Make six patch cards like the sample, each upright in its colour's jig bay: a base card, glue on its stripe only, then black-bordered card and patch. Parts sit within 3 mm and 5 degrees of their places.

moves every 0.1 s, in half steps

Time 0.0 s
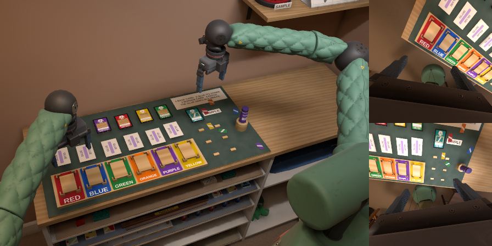C544 R536711525500600500573500569110e662674528 L422732448500600500573500568110e412693323

R501498498 L501498498
B502499498
B508495492
B515491485
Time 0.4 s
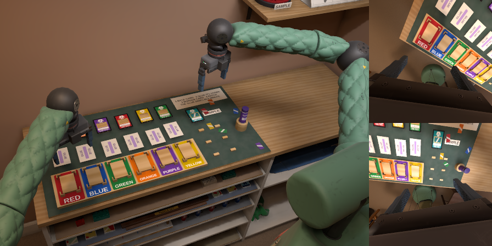C544 R538710528500600500574500567110e663674529 L423731453500600500574500567110e411693327

B520487479
B524484475
L504496500 B526483473
R505494496 B524484474
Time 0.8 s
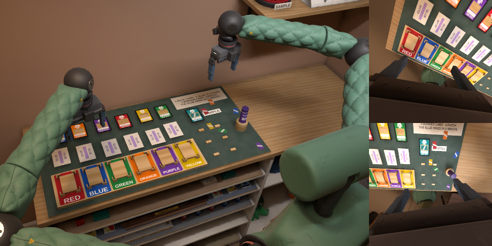C544 R548712544500600500578500562110e674674536 L429732476500600499578500562110e408693352

B521486477
B516490483
B509494490
hold
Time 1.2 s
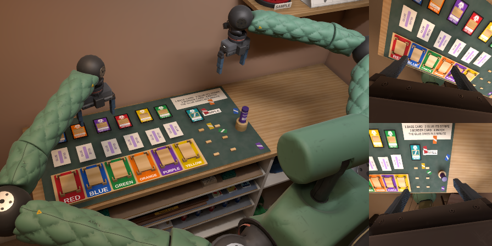C544 R558711554500600500581500558110e683674540 L435732493500600499581500558110e407693369

hold
hold
hold
hold
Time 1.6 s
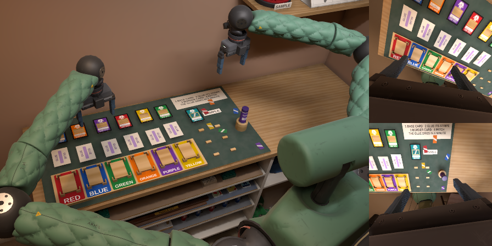C544 R558711553500600500581500558110e683674540 L435731493500600500581500558110e407693370

hold
hold
hold
R476500485500502500464 L478506495500502500464
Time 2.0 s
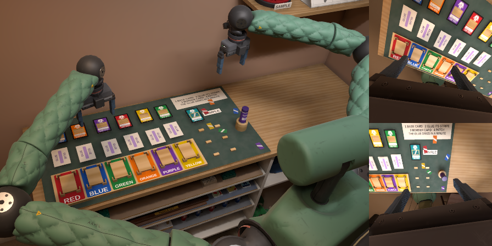C544 R558711553500600500582500558110e683674540 L434732493500600500582500558110e407693370

R447506478 L454518496500504500500
R422518469500504500500 L438542498500508500500
R413528465e411492521 L436564497500510500500
R413542463500504500500e407496519 L439578496500508500500
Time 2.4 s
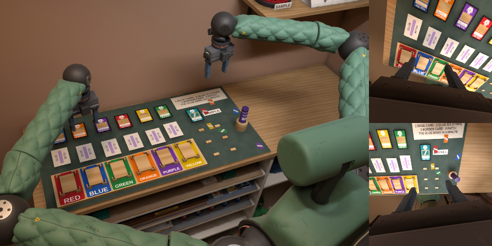C544 R543715548500600500583500556074e669672543 L423741493500600499584500554074e406698368

R419548466502506501500e410504518 L445578496502508501500
R424556468502506501500e414514518 L450578496502510501500
R428560470499506502500e411518517 L451580497502510501500
R432564471499506502500 L451580499502508501500
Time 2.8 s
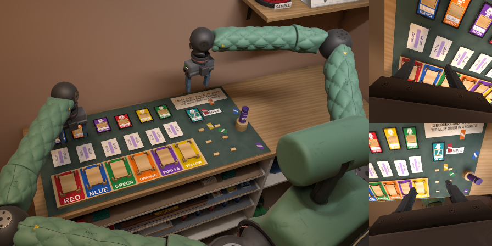C544 R525728541501600500585500552074e652673547 L411759492500600500588500548074e406705365

R434566472 L448576500500508500500
R434570472502504501500 L440572499499510502500
R435570473500506500500e414530507 L438564498501510503500
R435570475e413530505 L451556497502508501500e503524519
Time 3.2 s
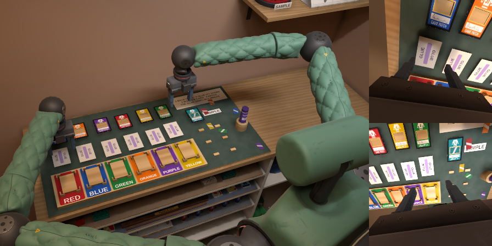C544 R510744535501600500587499549074e636678549 L397776492500600500591500541074e405712365

R435568473501504503500 L472544499
R434568472501506503500 L491522501499502502500
R431568473499506502500 L500504500499502502500
R429562472500504500500 L503494499
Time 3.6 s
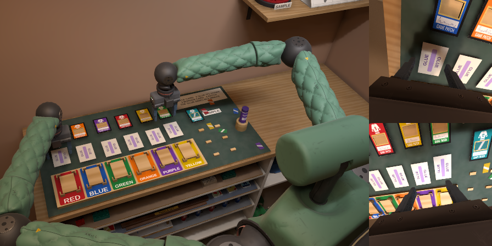C544 R494759530500600500589500546074e619685549 L393783492500600500592500539074e406714366

R426560469502504501500e403536487
R423554467501506503500e403534483
R420546468501506503500
R414540466500504500500
